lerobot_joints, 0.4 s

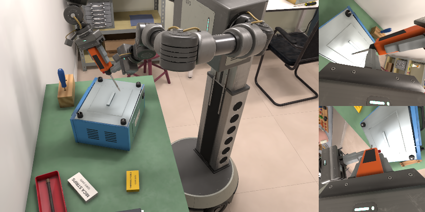R joints 107 25 -103 91 -65 40 129, 514 -100 353, -28 41 -87, 50 -71 -50, 42. L joints 105 14 -105 123 -44 -29 9, 483 -56 329, 41 -57 -71, -18 -81 55, 0. Torso joints 836. Base. Camera 838 907 1040, -38 -64 -67, -87 50 2
{"right_j1.pos": 107.0, "right_j2.pos": 25.2, "right_j3.pos": -103.0, "right_j4.pos": 90.7, "right_j5.pos": -65.1, "right_j6.pos": 40.2, "right_j7.pos": 128.8, "right_grip.pos": 38, "left_j1.pos": 104.9, "left_j2.pos": 14.2, "left_j3.pos": -105.0, "left_j4.pos": 122.9, "left_j5.pos": -43.9, "left_j6.pos": -28.9, "left_j7.pos": 8.8, "left_grip.pos": 0, "t1.pos": 835.6, "forward.pos": 0.0, "left.pos": 0.0, "turn_left.pos": 0.0}

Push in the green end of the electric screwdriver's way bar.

{"right_j1.pos": 107.1, "right_j2.pos": 25.2, "right_j3.pos": -102.9, "right_j4.pos": 90.7, "right_j5.pos": -65.1, "right_j6.pos": 40.3, "right_j7.pos": 128.8, "right_grip.pos": 29, "left_j1.pos": 106.7, "left_j2.pos": 16.3, "left_j3.pos": -104.5, "left_j4.pos": 126.9, "left_j5.pos": -45.2, "left_j6.pos": -29.0, "left_j7.pos": 11.3, "left_grip.pos": 0, "t1.pos": 835.7, "forward.pos": -0.1, "left.pos": 0.0, "turn_left.pos": 0.0}
